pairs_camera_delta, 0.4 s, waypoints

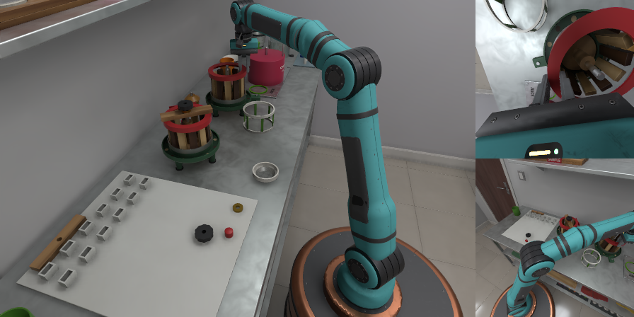R 27 -381 1263, 3 78 62, -100 4 -1, 19. Base. Camera 1499, -2 -78 -62

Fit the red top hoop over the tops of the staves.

position x=-1 y=+11 z=+8 rotation rx=+0.0 ry=-0.2 rz=+0.2 grip=-19 | base forward=+0 left=+0 turn_left=+0.0
